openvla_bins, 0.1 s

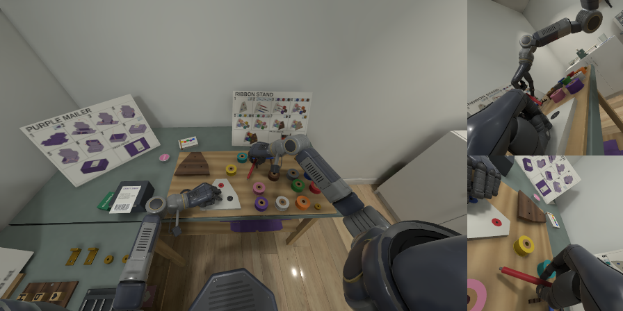R 98 32 723, -3 52 86, -88 -42 22, 0, tips 15 37 124, 16 58 125, 7 44 63, -10 42 57, -22 41 51. L -61 186 660, 60 32 74, -69 67 27, 0, tips 21 -44 80, 17 -49 125, 6 -44 75, -10 -40 66, -23 -38 59. Base. Camera 639, 0 -68 -73

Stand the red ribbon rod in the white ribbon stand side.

119 129 122 140 115 107 0 128 128 128 128 128 128 128 128 128 128 128 128 128 128 128 128 128 128 128 128 128 0 128 128 128 128 128 128 128 128 128 128 128 128 128 128 128 128 128 128
